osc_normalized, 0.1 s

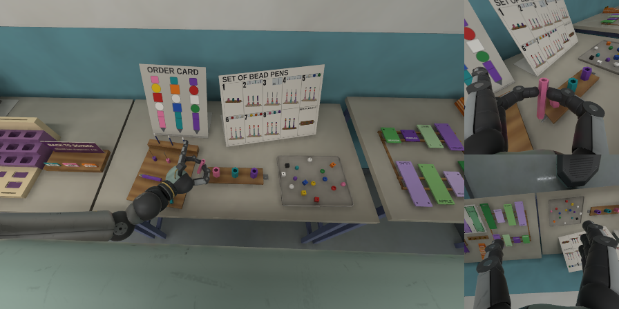R 392 -501 536, 0 0 -100, 0 100 0, 126, tips 0 -75 145, 23 74 147, 0 74 147, -23 74 147. L 465 118 133, 78 -55 -30, -61 -76 -21, 10, tips 0 16 128, 23 -90 139, 0 -11 130, -23 -90 139. Base. Head 2 59. Camera 121 2 763, 52 2 -85, 4 -100 0

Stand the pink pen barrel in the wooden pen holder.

[0.000, 0.000, 0.000, 0.000, 0.000, 0.000, -1.00, 0.000, 0.000, 0.000, 0.000, 0.000, 0.000, 0.000, 0.000, 0.000, 0.000, 0.000, 0.000, 0.028, -0.058, 0.029, -0.125, -0.065, 0.058, 1.00, 0.000, 0.000, 0.000, 0.000, 0.000, 0.000, 0.000, 0.000, 0.000, 0.000, 0.000, 0.000, 0.000, 0.000, 0.000, 0.000, 0.000]
